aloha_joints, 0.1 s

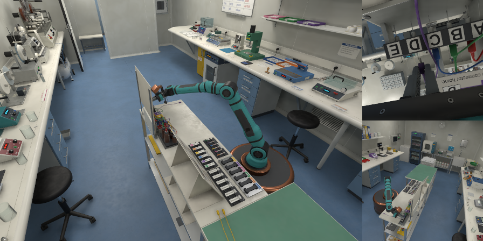R joints 49 31 78 85 51 -101, 855 -648 102, 96 7 -26, -7 100 1, 10. Camera 1104 882 981, -28 -76 -59, -94 35 -1
[0.853, 0.534, 1.355, 1.491, 0.883, -1.768, 0.09]

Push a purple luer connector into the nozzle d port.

[0.853, 0.536, 1.363, 1.498, 0.883, -1.780, 0.00]
